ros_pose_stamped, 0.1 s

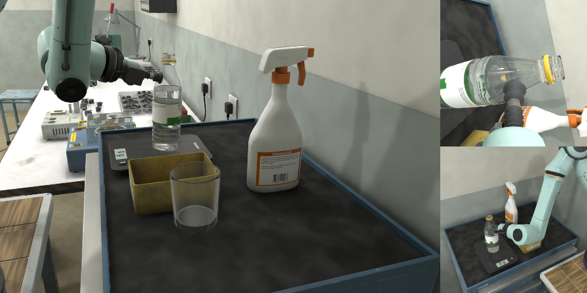R 591 355 185, 90 27 -33, 36 -7 93, 0. Camera 473 -431 347, 29 88 -37, 95 -30 1
pose: {position: {x: 0.5906, y: 0.3551, z: 0.1851}, orientation: {x: 0.539, y: 0.611, z: 0.494, w: 0.305}}
gripper: {position: 0.0000}

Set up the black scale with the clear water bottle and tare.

pose: {position: {x: 0.5859, y: 0.3555, z: 0.1816}, orientation: {x: 0.531, y: 0.605, z: 0.503, w: 0.314}}
